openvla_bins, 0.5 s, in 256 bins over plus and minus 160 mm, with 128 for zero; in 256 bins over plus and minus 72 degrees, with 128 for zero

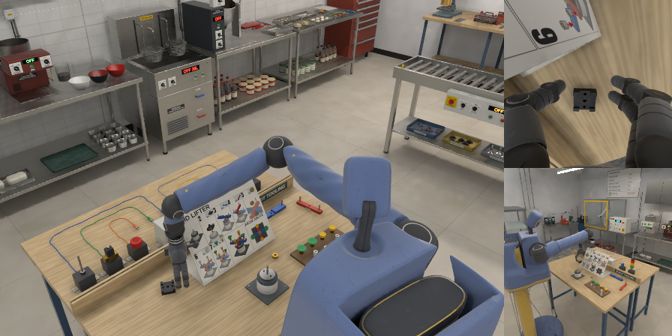R -287 434 1768, 2 87 50, 25 48 -84, 78, tips 0 -51 176, 15 49 178, -15 49 178. Base. Camera 1372, -1 -85 -53

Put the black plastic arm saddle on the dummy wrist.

122 128 125 131 113 123 131 128 128 128 128 128 128 128 128 128 128 128 128
